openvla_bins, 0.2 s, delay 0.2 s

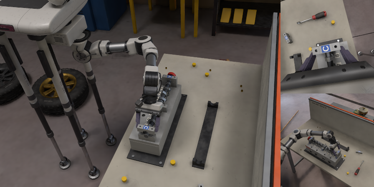R 32 151 1299, -7 95 29, -93 -16 32, 79. Base. Camera 1997, -11 -73 -68

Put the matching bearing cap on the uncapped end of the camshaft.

128 131 130 128 128 128 157 128 128 128
